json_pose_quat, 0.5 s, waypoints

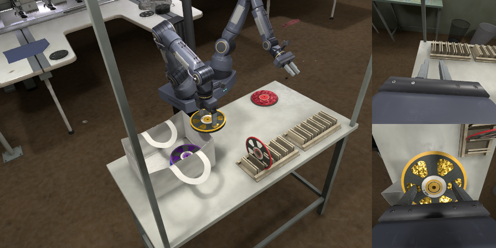R 458 -367 206, 1 0 -100, 99 -16 1, 91. L 527 250 175, 87 -16 -47, -18 -98 0, 26. Base. Camera 1232 -1085 1051, -62 47 -63, 67 73 -11
{"right": {"position": [0.458, -0.367, 0.206], "rotation": [0.001, 0.762, 0.648, 0.003], "gripper": 0.091}, "left": {"position": [0.527, 0.250, 0.175], "rotation": [0.047, 0.854, -0.079, 0.512], "gripper": 0.026}, "base": [0.000, 0.000, 0.000]}

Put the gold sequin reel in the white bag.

{"right": {"position": [0.432, -0.496, 0.207], "rotation": [0.000, 0.731, 0.682, 0.002], "gripper": 0.086}, "left": {"rotation": [0.047, 0.853, -0.078, 0.514]}}
